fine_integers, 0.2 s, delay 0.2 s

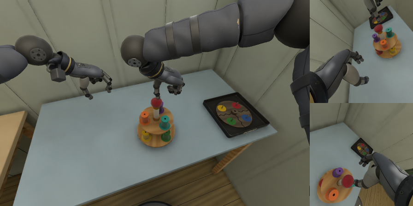R 498 -44 273, 0 0 -100, 42 -91 0, 54, tips 15 12 125, 24 81 125, 6 81 126, -10 40 66, -21 40 59. L 515 215 262, 0 0 -100, -61 79 0, 54, tips 15 -12 124, 24 -81 126, 6 -81 126, -10 -40 66, -22 -39 60. Base. Head 0 48. Camera 128 1 629, 67 0 -74, 0 -100 0
49837,-4355,27308,30631,6786,54,5429,1491,1192,12492,2413,8112,12547,600,8130,12552,-1012,4016,6601,-2146,3961,5903,51461,21451,26202,-10193,29712,56,5402,1490,-1207,12439,2384,-8124,12552,637,-8094,12570,-975,-3999,6605,-2161,-3885,5965,0,0,0,-6,8375

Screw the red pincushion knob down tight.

50660,-12150,26780,29284,11363,59,5487,1446,1184,12447,2402,8185,12544,596,8138,12548,-1015,3991,6594,-2080,3913,5959,51495,21375,26155,-10194,29714,81,5393,1497,-1215,12441,2382,-8141,12553,633,-8051,12561,-986,-4018,6528,-2155,-3869,5978,-2,1,-2,-11,8371
